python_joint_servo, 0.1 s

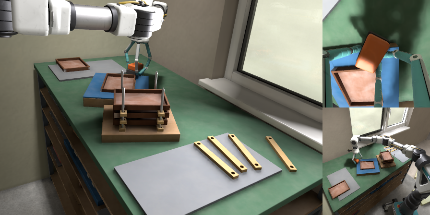R joints 85 58 -78 53 -94 93 -60, 622 -499 861, -5 6 -100, -58 -81 -2, 39, tips 0 -44 198, 13 12 196, -10 13 195. Torso joints 299. Base. Camera -606 -573 1290, 90 -4 -44, -1 -100 8
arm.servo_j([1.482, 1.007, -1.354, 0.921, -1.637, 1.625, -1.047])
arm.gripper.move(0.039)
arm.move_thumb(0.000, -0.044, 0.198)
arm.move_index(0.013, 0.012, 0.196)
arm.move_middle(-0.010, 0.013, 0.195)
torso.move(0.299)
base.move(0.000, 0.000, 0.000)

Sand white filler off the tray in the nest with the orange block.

arm.servo_j([1.468, 1.031, -1.351, 1.013, -1.632, 1.619, -0.980])
arm.gripper.move(0.024)
arm.move_thumb(0.000, -0.005, 0.189)
arm.move_index(0.014, -0.010, 0.192)
arm.move_middle(-0.015, -0.010, 0.192)
